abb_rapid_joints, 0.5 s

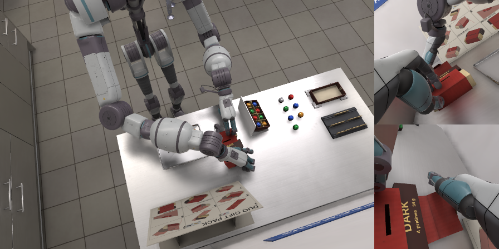R joints 59 14 -57 74 45 -59 1, 785 98 4, 4 -2 -100, 70 71 1, 0, tips 83 117 98, 33 100 129, 7 105 137. L joints 9 19 -13 121 9 -52 11, 632 147 47, 47 -10 -88, -86 20 -48, 19, tips 21 -39 153, 30 -77 154, 5 -79 154. Torso joints 564. Camera 1008 -185 1218, -38 13 -91, 45 89 -6
T_ROB_R: MoveAbsJ [59.0,13.7,-56.9,74.0,44.8,-59.3,0.9], vmax, fine, tool0;
T_ROB_R: g_MoveTo 0.0;
T_ROB_R: Set_thumb [83.1,117.5,98.4];
T_ROB_R: Set_index [33.1,100.3,129.3];
T_ROB_R: Set_middle [7.1,104.9,137.2];
T_ROB_L: MoveAbsJ [9.1,19.1,-12.8,120.9,9.4,-51.7,11.1], vmax, fine, tool0;
T_ROB_L: g_MoveTo 19.1;
T_ROB_L: Set_thumb [21.3,-38.8,153.4];
T_ROB_L: Set_index [30.3,-77.1,154.5];
T_ROB_L: Set_middle [5.4,-79.3,154.4];
Set_torso [564.1];

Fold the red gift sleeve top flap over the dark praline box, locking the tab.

T_ROB_R: MoveAbsJ [57.8,15.1,-56.7,78.6,43.8,-61.2,3.4], vmax, fine, tool0;
T_ROB_R: Set_thumb [83.2,117.5,98.3];
T_ROB_R: Set_index [33.3,100.8,129.6];
T_ROB_R: Set_middle [7.1,104.5,137.3];
T_ROB_L: MoveAbsJ [9.2,19.1,-13.0,120.4,9.5,-52.0,11.1], vmax, fine, tool0;
T_ROB_L: g_MoveTo 16.5;
T_ROB_L: Set_thumb [21.4,-39.9,153.1];
T_ROB_L: Set_index [29.4,-77.2,154.5];
T_ROB_L: Set_middle [5.4,-76.2,153.9];
